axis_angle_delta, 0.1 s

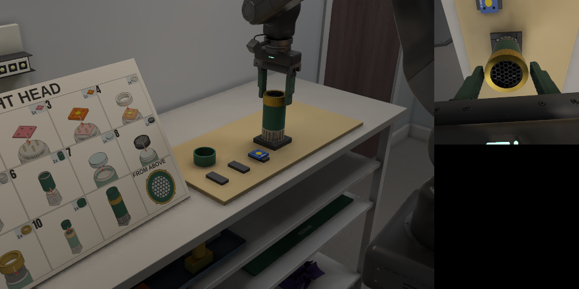R 558 -184 143, 0 0 -100, 100 -5 0, 70. Base. Camera -36 760 560, 57 -69 -45, -77 -64 0

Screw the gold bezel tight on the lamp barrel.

position: 0.0 0.0 0.0; rotation: 0.00 0.00 1.00 30.0
base: 0.0 0.0 0.0
